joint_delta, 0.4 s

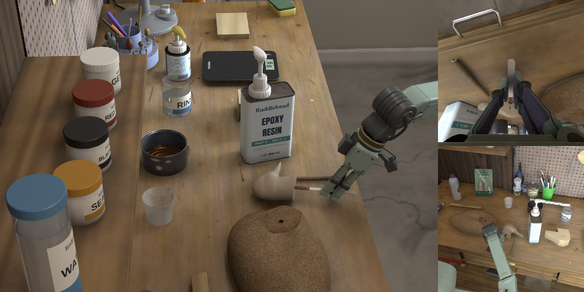R joints 100 94 -70 130 -90 82 -132, 618 -209 935, 44 -4 -90, 25 96 8, 8. Torso joints 611. Base. Camera 952 1031 1980, -5 -80 -59, -100 7 0

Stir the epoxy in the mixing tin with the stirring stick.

R497502501498500500501492 B500500500
